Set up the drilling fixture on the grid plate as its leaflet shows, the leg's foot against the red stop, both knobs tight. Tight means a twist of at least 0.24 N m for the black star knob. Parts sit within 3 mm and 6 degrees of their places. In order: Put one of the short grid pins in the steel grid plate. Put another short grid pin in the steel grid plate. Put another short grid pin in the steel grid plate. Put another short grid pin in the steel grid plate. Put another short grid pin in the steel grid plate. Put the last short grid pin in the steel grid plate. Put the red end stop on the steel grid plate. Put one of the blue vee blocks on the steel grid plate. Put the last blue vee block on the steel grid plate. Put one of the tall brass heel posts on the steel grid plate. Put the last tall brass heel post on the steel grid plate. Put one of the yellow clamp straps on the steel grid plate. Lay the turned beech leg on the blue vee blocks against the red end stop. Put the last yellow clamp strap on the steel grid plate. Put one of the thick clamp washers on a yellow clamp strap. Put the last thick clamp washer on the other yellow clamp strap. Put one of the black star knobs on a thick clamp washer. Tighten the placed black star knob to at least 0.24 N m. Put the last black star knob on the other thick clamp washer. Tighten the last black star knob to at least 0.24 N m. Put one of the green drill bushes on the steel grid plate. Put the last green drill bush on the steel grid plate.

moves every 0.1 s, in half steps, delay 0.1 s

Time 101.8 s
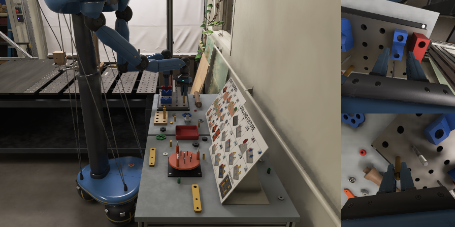C526 R520683717500600500414500551015e450613680 L489677756500600500501500600039e411639754

R500518500
R500510500
hold
hold
R498500500500500500515
hold
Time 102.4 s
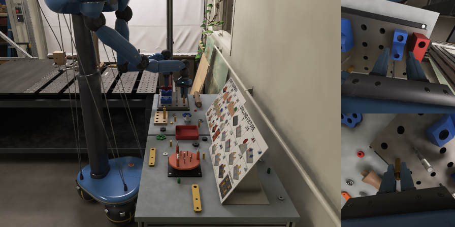C526 R520686717500600500414500551015e451612680 L489677756500600500501500600039e411639754

hold
R500500500
hold
hold
R500492500
R500460500
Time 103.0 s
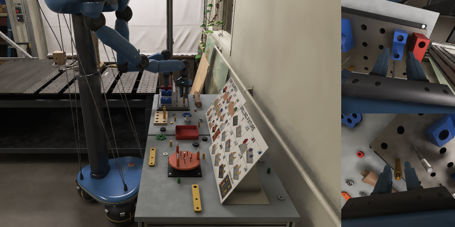C526 R520686717500600500414500551030e451612680 L489677756500600500501500600039e411639754

R497432493500504500515
R488440463500516500500
R477464427500532500500
R471486398500546500500
R467498378500552502500 L499498496500500500491
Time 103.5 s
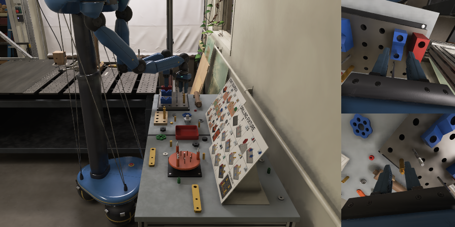C526 R517673706501600500424501565042e443622671 L489677756500600500501500600039e411639754

R462502373500556502500 L498494479
R462504375500556500500 L499490457
R462506375500556500500 L498486424
R464506373500556502500 L496482395
R464506373500556502500 L496482378497500497500
